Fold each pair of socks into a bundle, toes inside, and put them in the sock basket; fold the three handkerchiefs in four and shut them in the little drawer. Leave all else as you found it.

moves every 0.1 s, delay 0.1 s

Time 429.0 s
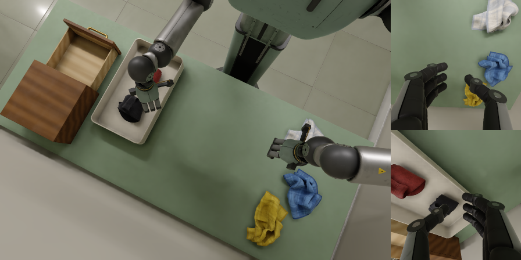C582 R459710303491598485534489407027t500477645i523521647m500521647r477521647e507672389 L579695252500600500589500454034t500526645i523475647m500475646r477475646e642589237

R532502483502497498500
R525502487501497499500
R517501492
R508500497500499499500
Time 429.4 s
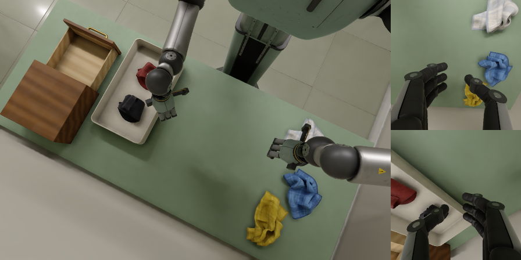C582 R472712296493599488539492408027t500477645i523521647m500521647r477521647e500672389 L579695252500600500589500454034t500526645i523475647m500475646r477475646e642589237

hold
hold
hold
hold
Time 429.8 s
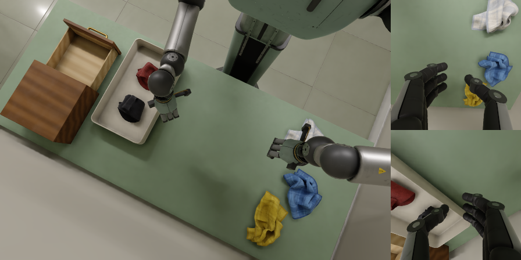C582 R473712296493599488539492408027t500477645i523521647m500521647r477521647e500672388 L579695252500600500589500454034t500526645i523475647m500475646r477475646e642589237

hold
R499499502
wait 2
R499500501
Lt500505502i500492502m500495502r500491502
Lt500519505i500474504m500481504r500476504
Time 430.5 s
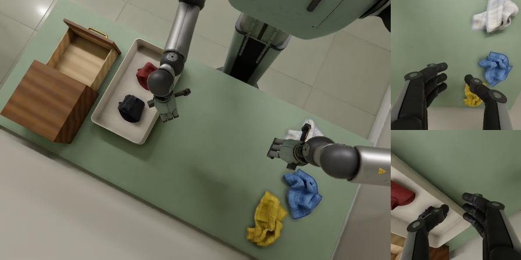C582 R473712296494599488539491408027t500477645i523521647m500521647r477521647e500672388 L579695252500600500589500454034t500527645i523475647m500475647r477475646e642589237

Lt500535504i500446496m500465503r500446497
Lt500540499i500440486m500459498r500439486
Lt500533496i500456484m500469496r500455484
Lt500521495i500477488
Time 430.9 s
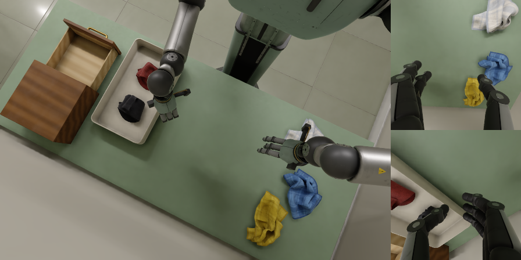C582 R472712296494599488539491408027t500477645i523521647m500521647r477521647e501672388 L579695252500600500589500454106t500560649i523418643m500437650r477418643e642589237

Li500488492r500488492
Li500491493r500491493
Lt500502499m500501500r500493494
L503500500t500497499m500504500
